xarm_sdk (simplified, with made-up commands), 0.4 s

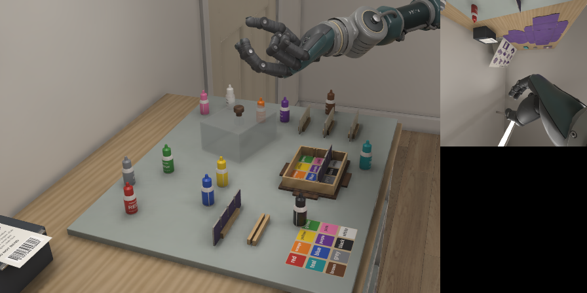R 508 -59 354, 72 44 54, -2 79 -61, 28, tips 15 25 124, 24 68 126, 7 69 125, -10 40 66, -21 39 60. Base. Camera 222 691 596, 37 -79 -48, -92 -40 -5
arm.set_servo_cartesian([508.4, -59.1, 353.9, -48.7, 35.1, -31.5])
arm.set_gripper_position(249)
arm.move_thumb(14.6, 25.3, 123.8)
arm.move_index(23.6, 68.2, 125.6)
arm.move_middle(6.7, 68.6, 125.2)
arm.move_ring(-10.0, 39.9, 66.0)
arm.move_little(-21.2, 38.6, 60.0)
base.move(0.0, 0.0, 0.0)

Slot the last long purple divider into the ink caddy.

arm.set_servo_cartesian([558.0, -67.5, 332.2, 82.8, 79.2, 89.2])
arm.set_gripper_position(248)
arm.move_thumb(14.6, 25.2, 123.9)
arm.move_index(23.6, 68.4, 125.7)
arm.move_middle(6.7, 68.7, 125.2)
arm.move_ring(-10.0, 39.7, 66.0)
arm.move_little(-21.0, 38.6, 60.0)
base.move(0.0, -0.1, 0.0)
